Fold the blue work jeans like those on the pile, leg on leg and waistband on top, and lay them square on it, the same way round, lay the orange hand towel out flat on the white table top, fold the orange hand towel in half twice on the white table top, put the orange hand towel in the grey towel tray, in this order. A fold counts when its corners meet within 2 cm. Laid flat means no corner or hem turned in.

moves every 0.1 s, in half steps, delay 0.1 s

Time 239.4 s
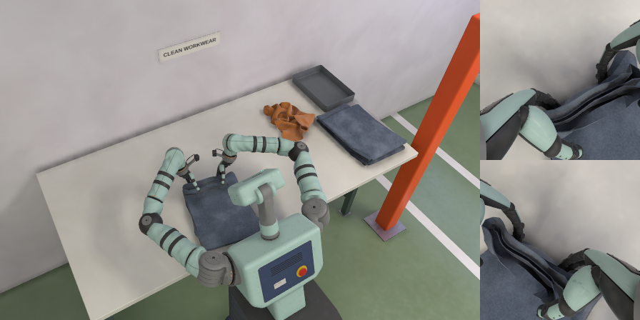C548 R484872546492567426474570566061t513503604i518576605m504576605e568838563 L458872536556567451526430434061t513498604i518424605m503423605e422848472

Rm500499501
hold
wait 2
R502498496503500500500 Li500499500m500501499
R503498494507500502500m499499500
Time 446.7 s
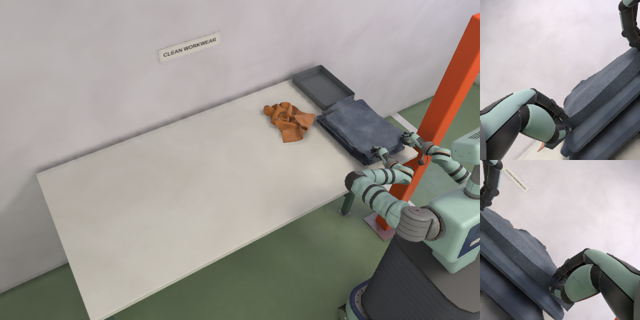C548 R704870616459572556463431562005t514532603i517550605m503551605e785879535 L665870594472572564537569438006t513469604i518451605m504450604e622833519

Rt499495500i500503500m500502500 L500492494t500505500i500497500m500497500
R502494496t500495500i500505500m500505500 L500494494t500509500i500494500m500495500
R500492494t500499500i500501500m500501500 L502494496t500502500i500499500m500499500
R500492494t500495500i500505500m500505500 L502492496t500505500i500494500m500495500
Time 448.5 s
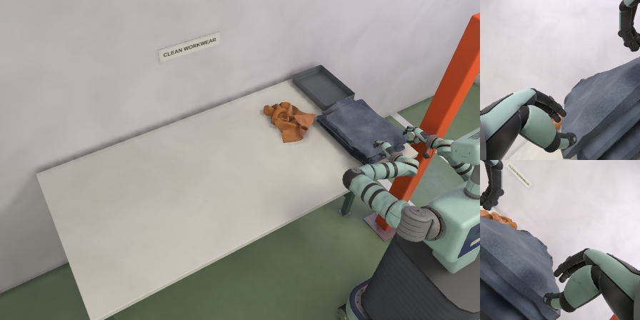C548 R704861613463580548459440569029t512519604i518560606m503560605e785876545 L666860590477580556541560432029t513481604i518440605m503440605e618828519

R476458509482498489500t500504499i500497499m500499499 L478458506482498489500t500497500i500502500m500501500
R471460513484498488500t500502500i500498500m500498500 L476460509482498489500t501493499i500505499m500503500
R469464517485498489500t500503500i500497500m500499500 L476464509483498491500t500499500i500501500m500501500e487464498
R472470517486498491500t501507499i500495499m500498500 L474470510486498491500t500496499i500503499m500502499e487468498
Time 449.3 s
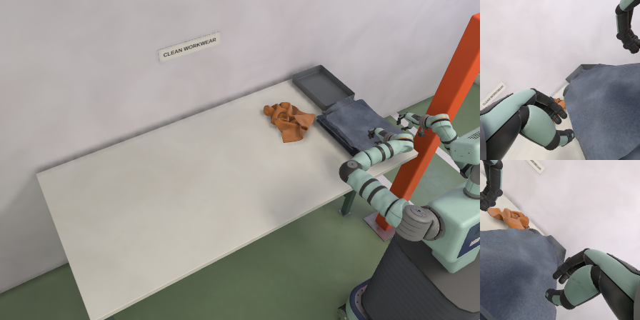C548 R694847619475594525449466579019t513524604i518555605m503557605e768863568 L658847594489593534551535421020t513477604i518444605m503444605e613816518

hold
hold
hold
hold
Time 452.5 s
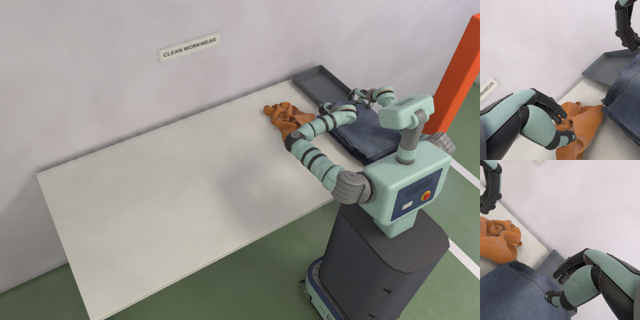C548 R642843656477595522448469580021t513523604i518556605m504557605e714861608 L605845632491595531552531420022t513478605i518443606m503443606e561815555

R506462500482498492500 L510478508489502491500
R508470506479498492500t500499500i500501500 L512482513488502490500t500501500m500499500
R508482515482498495500 L515490522489502488500
R509492524486500496500m500501500 L517494531492502488500i500499500
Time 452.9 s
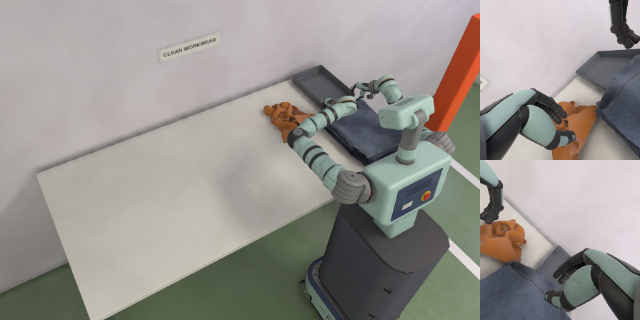C548 R644837657482598508445483582022t513522604i518557605m504557605e711852615 L608842635498597522553520417023t513478605i518443606m503443606e563812556

R508496536487500498500 L518496540494500487500
R508500544489500499500t500499500i500501500 L519496548494500487500t500501500
R506502546489500499500 L517496549495502488500
R508502541489500499500m500501500e480486508 L516496545495502488500m500499500
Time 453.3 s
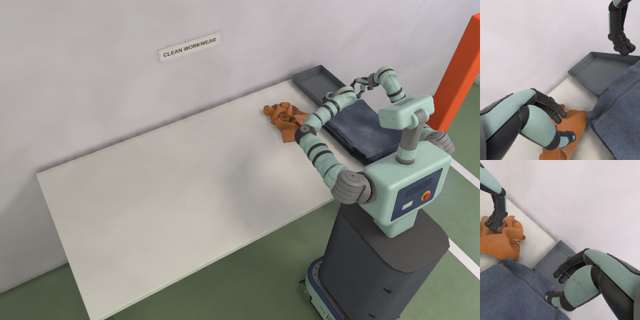C548 R645837665483599497445493583024t513521604i518558605m504558605e710847618 L612842645508598516554509416024t513479605i518442606m503443606e571812561

R507508534493500501500 L514502539498500491500
R506516530496502501500t500499500 L513508535502500493500t500501500i500499500
R506526527496502504500 L511516530502500493500
R506534524496502504500 L510524529502500493500
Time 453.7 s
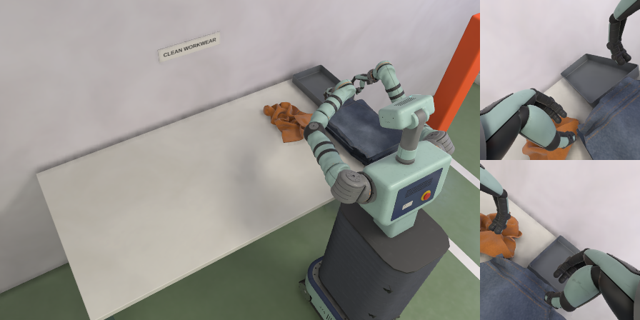C548 R647841674482598491445498584025t512521604i518558605m504558605e708845619 L616843654515598513554503416025t512480605i518442606m503442606e581811565

R506536522497502503500 L509528524502500493500
R503534516497502503500 L505526517
R501526510 L502520511502500496500
R500518506 L503514506
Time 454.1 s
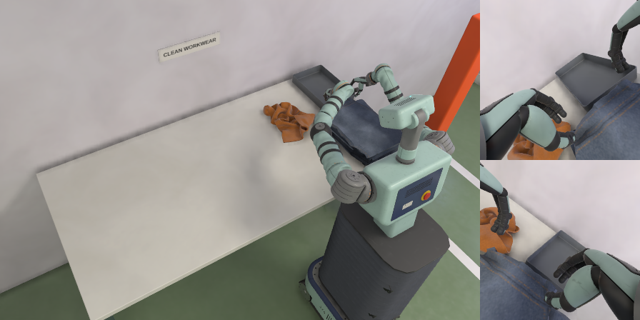C548 R648849679480597487446500584025t512520604i518558605m504558605e707848617 L618850660519597513554500416026t512480605i518441606m503442606e588813566

R501508501500500500500
hold
hold
hold
hold
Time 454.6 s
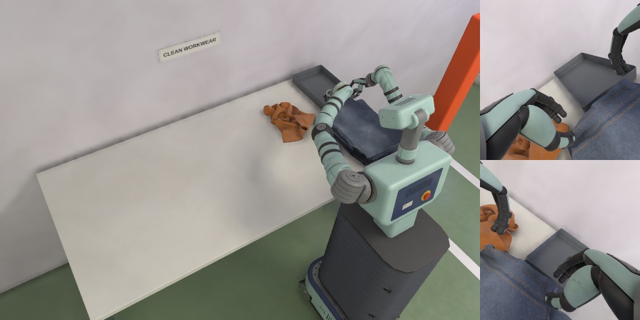C548 R648852680480597487446500584025t512520604i518558605m504558605e707849617 L618851661520597513554500416026t512480605i518441606m503442606e590814567

hold
hold
L500496494
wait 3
R499498496 L500498494499500499500
R499500496497500500500 L502502496
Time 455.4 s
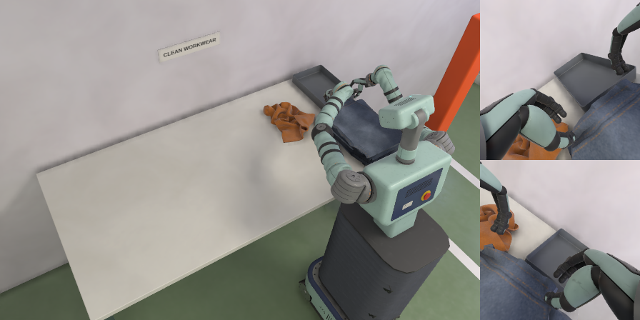C548 R648852680480597487446500584025t512520604i518558605m504558605e707849617 L618851661520597513554500416026t512480605i518441606m503442606e590814567

R500502497496500498500 L504504496500500497500
R502506496496502498500 L506506495499500496500
R500508494493502498500 L506510495496500496500
R499510496492502500500 L507512493496500496500
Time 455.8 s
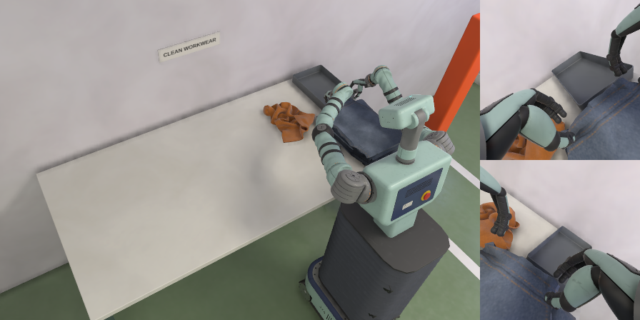C548 R648854679481597484447504585025t512520604i518558605m504558605e707849617 L620853660523597512554497416026t512480605i518441606m503442606e591815567

R500510497493502498500 L505512493499500496500
R500510497493500498500 L503514494499500496500
R500510497493500498500 L499514496497500497500
R500512497 L499514496497498497500
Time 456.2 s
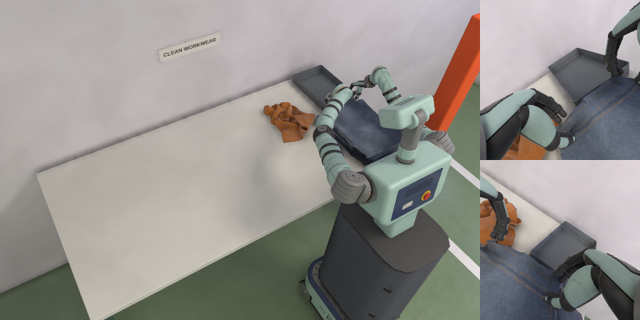C548 R648857679481596478448509585025t512520604i518558605m504558605e707848617 L621857660526596510553494416026t512480605i518441606m503442606e592817567

R500512497497500497500 L499514496497498497500
R499512499 L499512496
R499510499499500499500 L497512497499500499500
R499512499499502499500 L497514497m500499500
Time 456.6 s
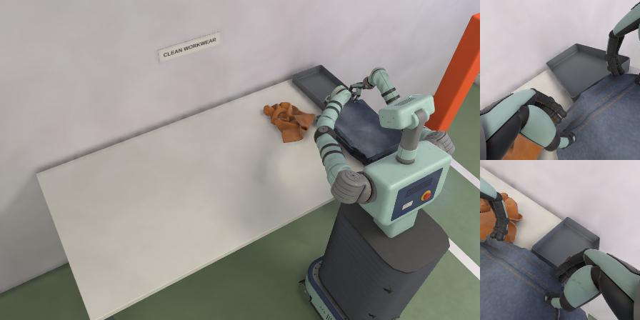C548 R648860679483595476448512584025t512520604i518558605m504558605e706849617 L621861660527596508554492416026t512480605i518441606m503442606e593818567

R499512499499502499500 L497514497499500499500
R500512500499500499500t500499500i500501500m500501500 L499514499t500501500i500499500
R501512499 L497514497499500499500
R500512497i500502500 L497514497t500502500i500498500m500498500
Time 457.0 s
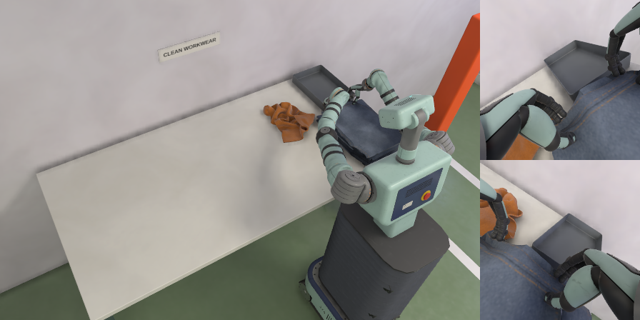C548 R648864680484595474448514584026t512520604i518559605m504559605e706849616 L620865661529596507554490416027t512480605i518441606m503441606e596820567

R499514499t500499500i500501500m500501500 L497514497497500497500e520492504
R500514500t500496500i500503500m500504500 L494512497t500502500i500498500
R500512503497500500500i500503500 L493508501496500498500t500503500i500497500m500497500
R499508501496500498500t500496501i500504501m500504501 L494508500m500496500
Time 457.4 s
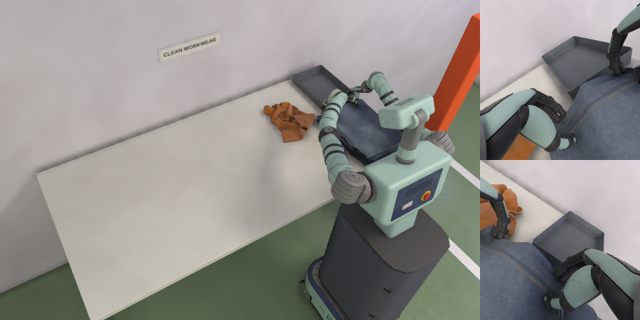C548 R648867680484595474448514584029t513519604i518560605m504561605e706851616 L620869662530595505553487416030t512482605i518439606m503440605e598819567

R500504500497500497500t499497501
Rt499497501i500502500m500502501 Lt500501500m500495501
Rt498496500i500502499m500503500 L497502494499500499500t500502500i500499500m500493501
R499502499t498496500 L497504494t501503500m500493501
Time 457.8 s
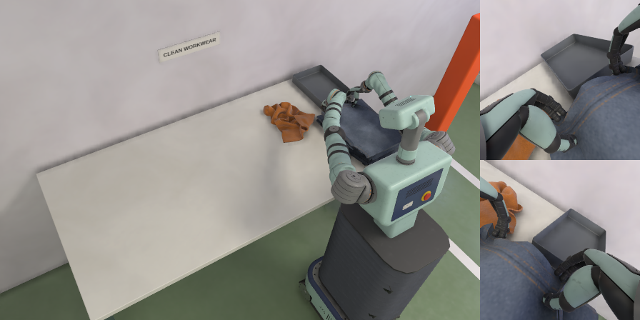C548 R648868681485595472448516584033t514517605i518563606m504563605e705850616 L619869662531595503553486417034t512484605i518437606m504439604e604818567

R500504500499500499500t498496500 L497504494
R500504500 L496504493m499492502
Rt497497500m499501501 L497504494499500499500t500501500
Rt497499500 L497502494m499492503e508496500
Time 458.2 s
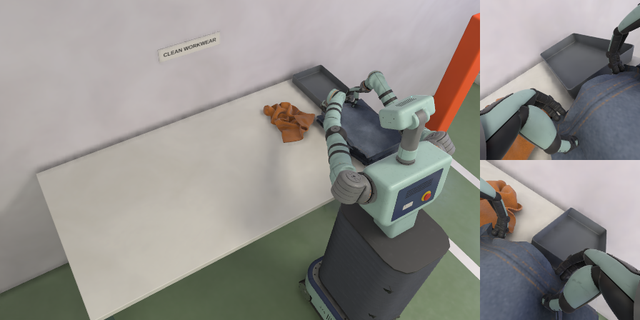C548 R648869681485595471449517584036t514515605i518565605m504564605e704849617 L619870662531595503553485417037t513486604i518436606m504438603e605818567

Rt498505499i500498500m500499500 Lm499491503
Rt499510499i500495500m500497499 Lm499491503
Rt499509499 Lt499500500m499491503
L497504494
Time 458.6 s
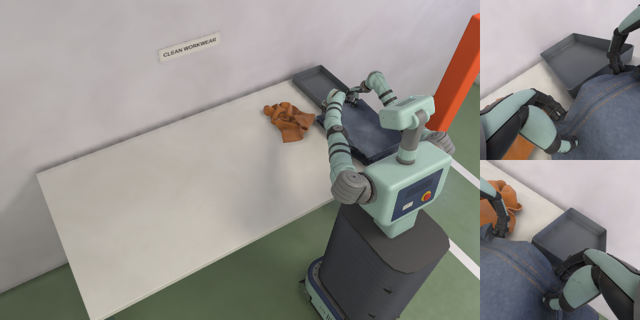C548 R648869681485595471449517584032t515518604i518562605m503563605e704849617 L619870662531595503553485417037t513486604i518436606m504437604e606817568

Rt498505499m500498500 Lm499491503
Rt498504499
Rt498502499i500501500m500499500
R499500499t498502500 Lt500499500
R499496499t498502500 L499498496
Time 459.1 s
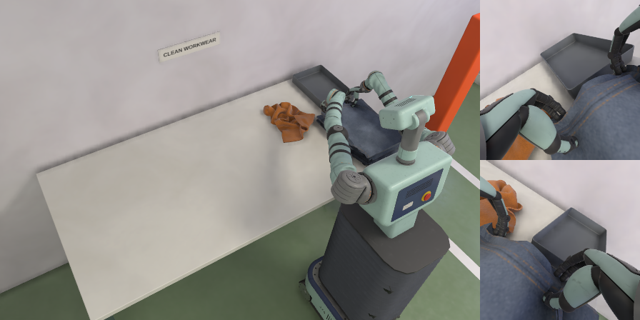C548 R648869681486595471449517584030t515518604i518561605m503562605e704849617 L619870662531595503553485417039t513486604i518436606m504435605e606817568

R499488499501500501500t498502500 L500490497500500500500
R499480499504500502500t498501500i500501500m500501500 L500478497503500503500
R500470497506500503500t499499500i500502500 L499470493t500501500i500499500e452482501
R500462494506500503500t499497500m500502500 L495464488504500502500m500504499e452474501
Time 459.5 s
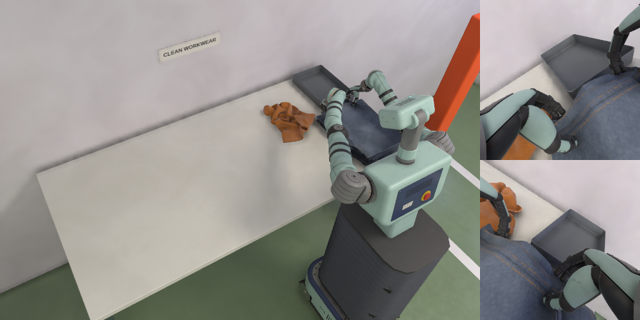C548 R648867682485595472449516584031t514518604i518562605m503562605e704849617 L619868663530595504553486417041t513486604i518436606m503429607e605816568

R500458494506500503500t499496500i500502500m500502500 L495458488506500503500m501505498
R497456497507498502500 L498456489507500505500i500499500m501505498
R494458500507498502500t500498500i500502500m500502500e487488506 L496458490505500506500t500501500i500499500
R489460502507498502500 L493460490505500506500
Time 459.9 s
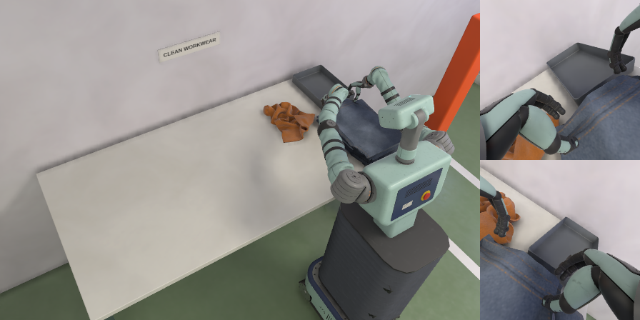C548 R648859682483596477448511585037t513515604i518564605m503564605e705847618 L618860662527596508554491416040t513487604i518435606m503433606e595810568

R486462502507498502500t500499500 L493462490505500506500t500501500i500499500
R484464503507498502500 L493466490505500506500
R487470504507500502500t500499500 L495470491504502504500t500501500m500499500
R489478502506500500500 L493476493503502503500
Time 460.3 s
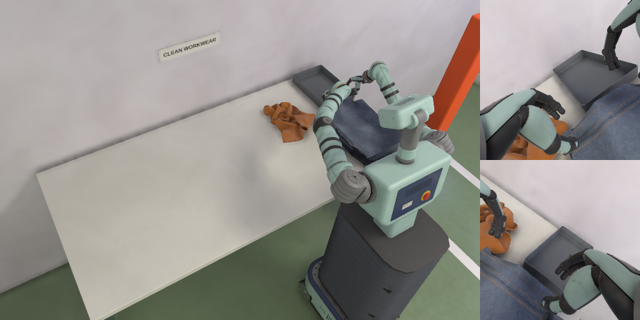C548 R645851683482597481446506584039t513514604i518565605m503566605e702844620 L617852661522597512554498416041t513487604i518434606m504434605e590805567

R492484500 L496484493503500503500
R496490498
R499494499501500501500 L499496496
hold
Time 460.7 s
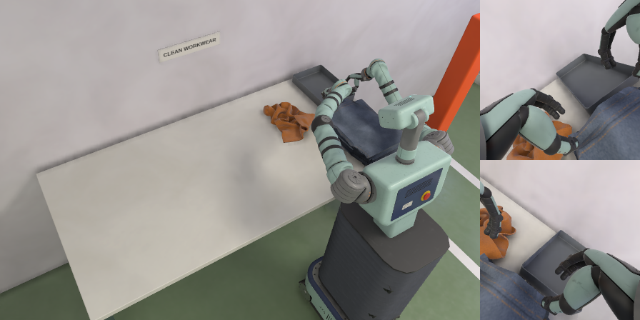C548 R643848684482597484446504584040t513513604i518565605m503566605e701842620 L616849661520597513554500416042t512488604i518434606m504433605e588803566

hold
B500501500
L499496496 B500509500
B501523500
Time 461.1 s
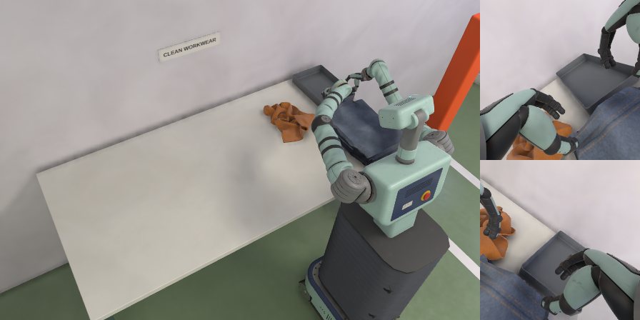C548 R643848684481597484446503584040t513513604i518565605m503566605e701842620 L616849661520597513554500416042t512488604i518434606m504433605e588803566

B501537500
B501547500
R491492490 B502552500
B502550499
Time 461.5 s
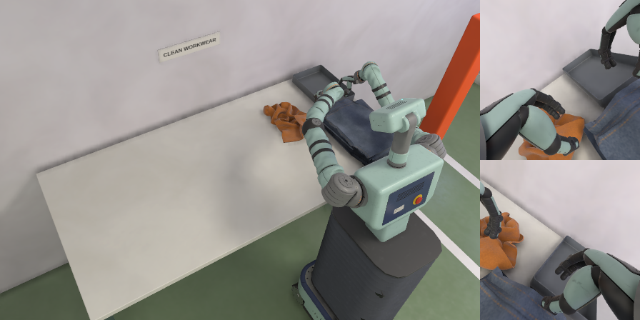C548 R630848677481597484446503584040t513513604i518565605m503566605e687842613 L603849654520597513554500416042t512488604i518434606m504433605e574803559

B501543499
B501530500
B500514500
hold
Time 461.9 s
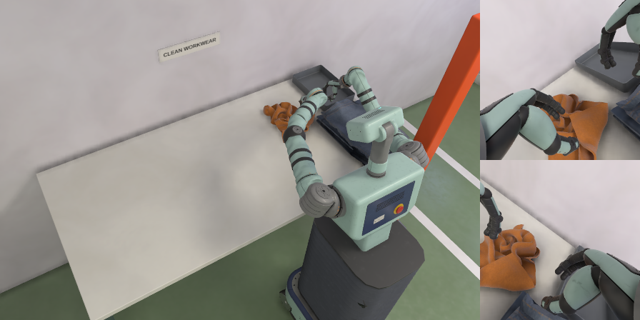C548 R613847667482597485446503584040t513513604i518565605m503566605e672842604 L586849644521597514554500416042t512488604i518434606m504433605e559803550

hold
hold
hold
hold
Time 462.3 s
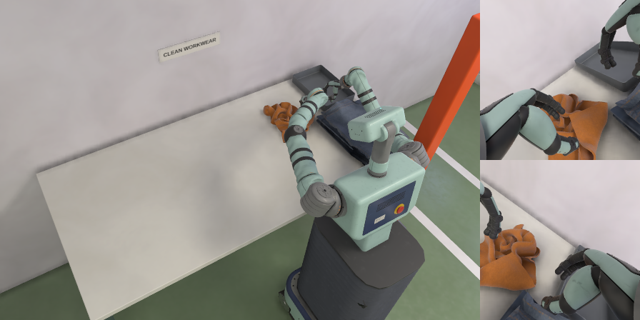C548 R614848668481597484447503584040t513513604i518565605m503566605e671842603 L587849645520597513554500416042t512488604i518434606m504433605e558803550

hold
hold
hold
hold
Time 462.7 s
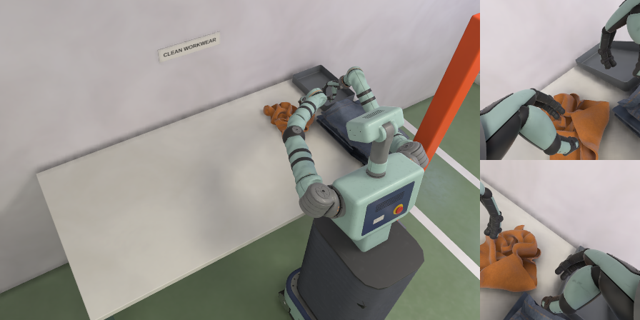C548 R613848667481597484446503584040t513513604i518565605m503566605e671842603 L586849644520597513554500416042t512488604i518434606m504433605e558803550

R495494494500496497500 L493498490
R489494494502492496500 L487500485501502501500i500499500
R485492492503488492500 L483502481501504504500
R482492492503484489500 L480504478501506504500t500501500
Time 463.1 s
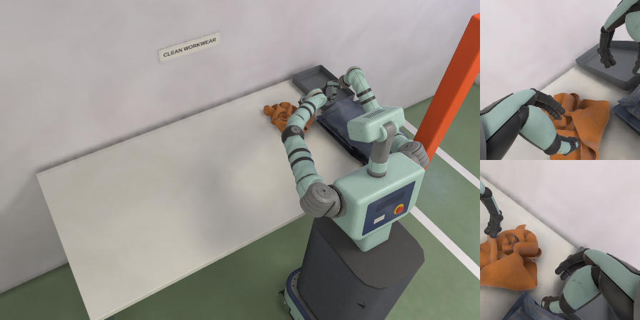C548 R613848667483597484444504583040t513513604i518565605m503566605e670841604 L585849643520597514553501415042t512488604i518434606m504433605e556803549

R479494489503478489500 L477506475501506504500
R476492489504476486500 L473506473500506506500
R475492490505476485500 L472508472500506506500
R474494489505474485500 L473510470501508507500t500501500i500499500m500499500
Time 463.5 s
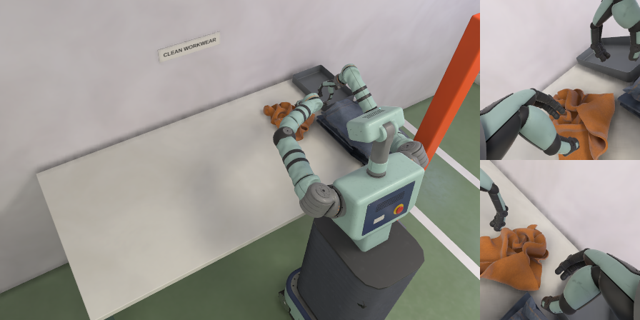C548 R609847666495599485432508573040t513513604i518565605m503566605e666837605 L580851638516598514549504413043t512488604i518433606m504433605e547802546

R474494489505474485500 L474508472501508507500
R475494487505476485500 L476508476501506504500
R475496487504476486500 L478510476501506504500
R475496487504476486500t500501500 L480510478501506507500
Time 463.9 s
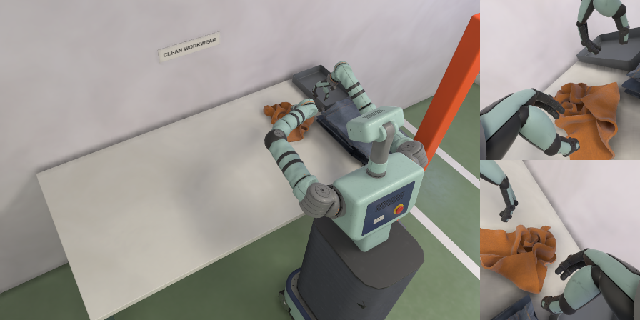C548 R603847664510599489421515559040t513513604i518565605m503566605e660832606 L574854633512598514544507411044t512489604i518432606m504432605e539803543

R476496489505476485500 L481510479501506507500
R476496489505476485500 L484512479500508506500
R475496487506474486500 L485512481500508506500
R475496487508474488500 L487512482501506504500e488502492
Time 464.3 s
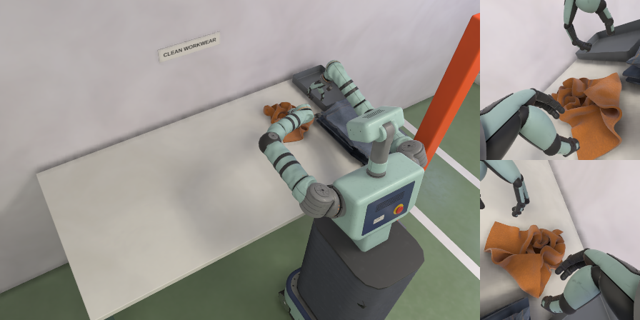C548 R598847663523597495413523544039t513514604i518565605m503566605e653826606 L570857629508599514539510408044t512489604i518432606m504432605e533804540

R477500486509474489500 L488510484501506504500
R477502486509476489500 L488510484501504504500
R477506486509476489500 L489514485503504503500
R478508488509474489500 L489514485503506503500
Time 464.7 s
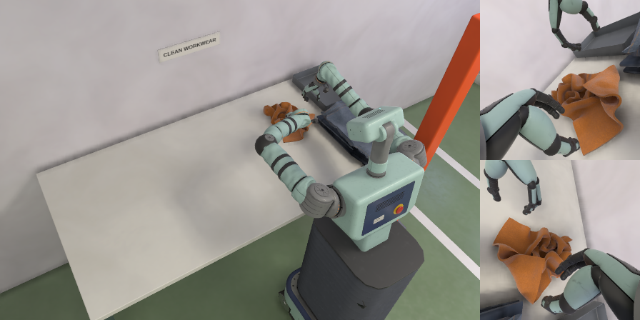C548 R593847661532595506408529527039t513514604i518565605m503566605e647823604 L567860626505599515535512407045t512489604i518432606m504432605e530804537

R478510488509474489500 L487514485501506504500
R478512488509474489500 L489514485503506506500
R479514486509474489500 L491514487503506506500
R478516485509476489500 L491516487501506504500
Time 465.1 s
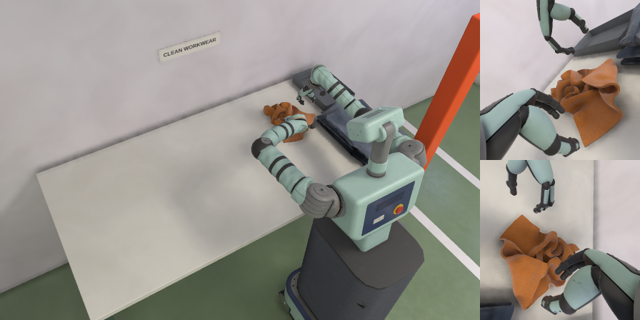C548 R588850660537591520407536511039t513514604i518565605m503566605e643823602 L564864623503599517530515406045t512489604i518432606m504432605e526806535

R478518488509476489500 L492516488501504504500
R478520488509474489500 L495516488503504503500
R479522486509474489500 L495518488503506503500
R479524486509474489500 L495516488501506504500
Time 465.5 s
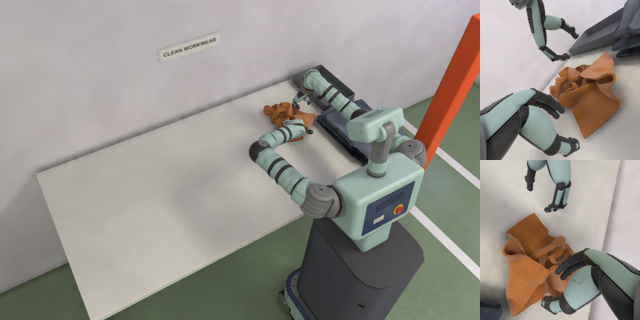C548 R582855658540585534410544495039t513514604i518565605m503566605e638823600 L562868621500598518526518405045t512489604i518432606m504432605e524809533

R481524488509474489500 L496516490501506504500
R482524486509476489500 L498518491501506504500
R484522488509478492500 L499516493501504504500
R486518491507480493500 L500512494503504503500
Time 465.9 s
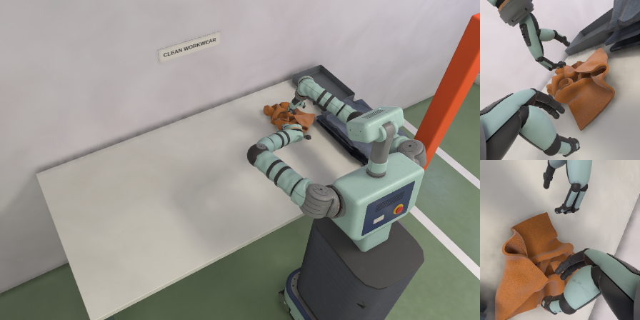C548 R577861657539579547417552481039t513514604i518565605m503566605e634824598 L561873619498598519520519404045t512489604i518432606m504432605e523812532

R491514490505486493500 L502510496
R495508491504490496500 L500506497501502501500
L501500499
R502498496
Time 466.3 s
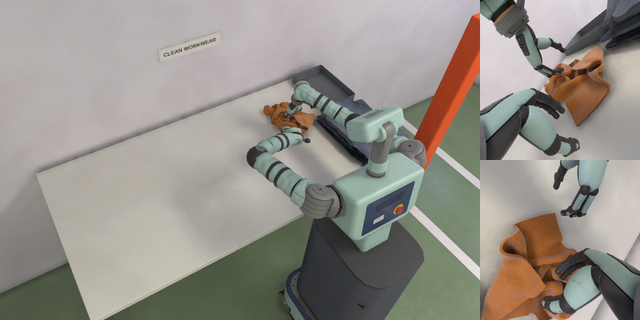C548 R574865656537575555422557474039t513514604i518565605m503566605e632825596 L561876619497598521518521404045t512489604i518432606m504432605e522814531

hold
hold
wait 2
R506496495
R507496493 L501498499
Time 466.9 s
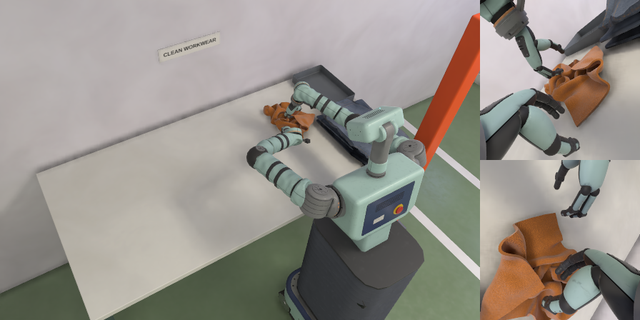C548 R574865656536575555422557474039t513514604i518565605m503566605e632825596 L561876619497598521518521404045t512489604i518432606m504432605e522814531

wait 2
L501496499
hold
R503498497
R504502499
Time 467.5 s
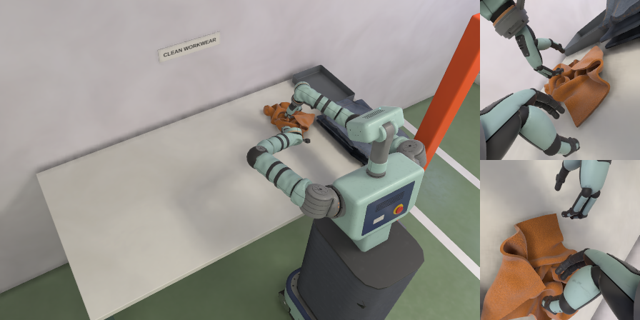C548 R574865655536575555422557474039t513514604i518565605m503566605e633826596 L561876619497598521518521404045t512489604i518432606m504432605e523814531

R506506500t500499500
R507508502
R507512505
R508514506
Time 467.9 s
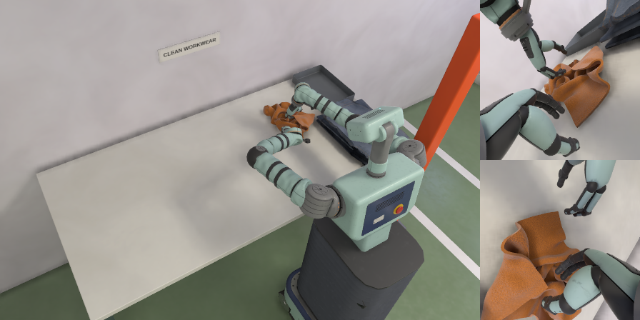C548 R575867657537575555422557474039t513513604i518565605m503566605e633826596 L561876619497598521518521404045t512489604i518432606m504432605e523814531

R510516505
R510518505
R510518505
R511518503
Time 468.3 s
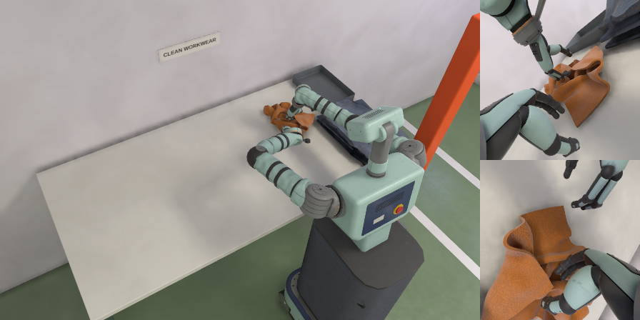C548 R576872659537575555422557474040t513513604i518565605m503566605e633827596 L561876619497598521518521404045t512489604i518432606m504432605e523814531

R513516502
R514514504500500500500
R515510505
R520506507
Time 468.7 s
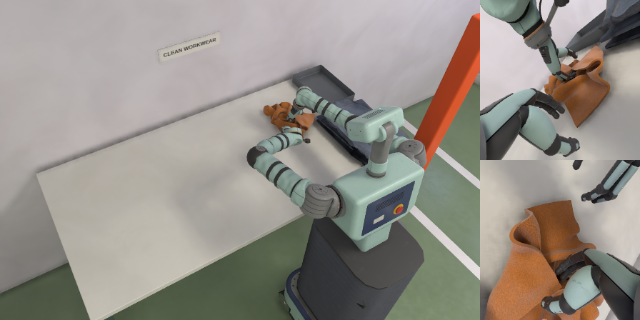C548 R578876661537575555422557474040t513513604i518565605m503566605e633827596 L561876619497598521518521404045t512489604i518432606m504432605e523814531

R522502507
R521500505
R518498502
R513494499
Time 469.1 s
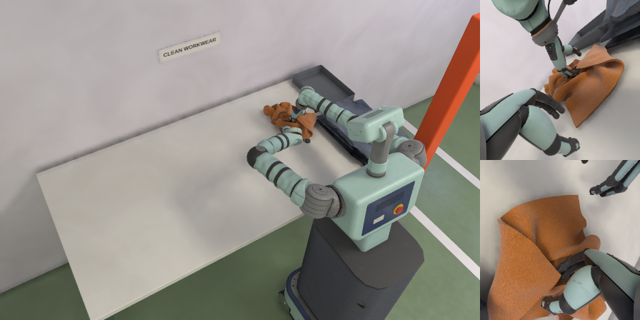C548 R582878663537575555422557474040t513513604i518566605m503566605e635829597 L561876619497598521518521404045t512489604i518432606m504432605e523814531

R509494498
hold
hold
R504496496499504501500
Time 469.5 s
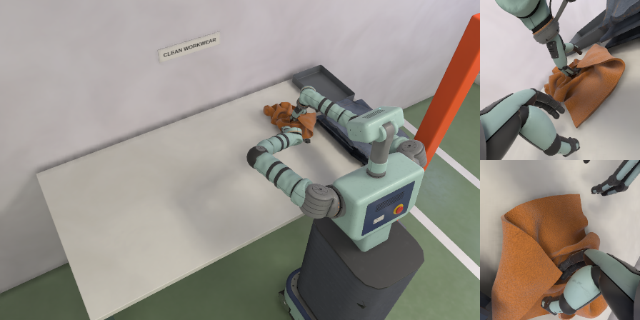C548 R583877664537575555422557474040t513513604i518566605m503566605e637829597 L561876619497598521518521404045t512489604i518432606m504432605e523814531

R503496494499506501500
R503496494497510503500
R505494493496514504500
R503494492496516504500
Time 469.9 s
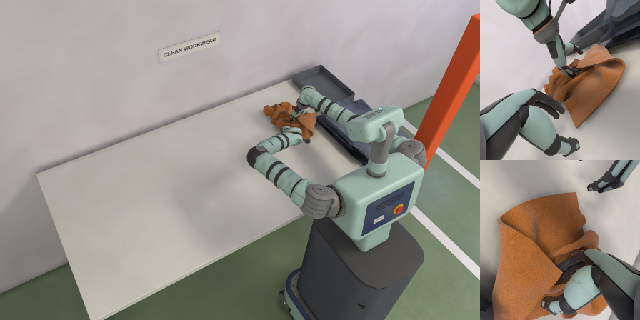C548 R583877664539577551420555478040t513513604i518566605m503566605e636828597 L561876619497598521518521404045t512489604i518432606m504432605e523814531

R505496493494518505500
R505496493494520505500
R505496493494520505500
R506498492494520505500
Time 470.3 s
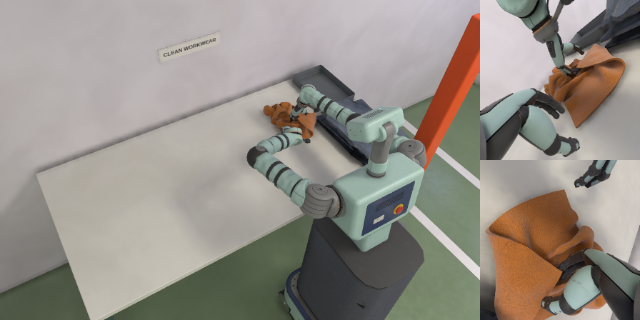C548 R583878663543580542415552487040t513513604i518566605m503566605e634825597 L561876619497598521518521404045t512489604i518432606m504432605e523814531

R506496492494518505500
R506496492494518508500
R506496492494516511500
R509496492495514513500
